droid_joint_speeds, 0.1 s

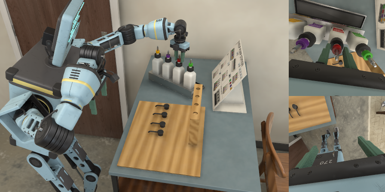R joints 133 41 -68 113 128 -115 85, 318 -181 432, 0 0 -100, 0 -100 0, 110. L joints 111 57 -86 53 -93 98 -124, 543 563 217, 0 0 -100, 86 -51 1, 34. Torso joints 481. Base. Camera 724 -1072 1172, -19 78 -60, 98 22 -4

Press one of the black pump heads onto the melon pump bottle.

[0.00, 0.00, 0.00, 0.00, 0.00, 0.00, 0.00, 0.00, 0.06, -0.03, 0.01, -0.04, -0.01, 0.07, -0.02, 0.69, 0.000, 0.000, 0.000, 0.00]
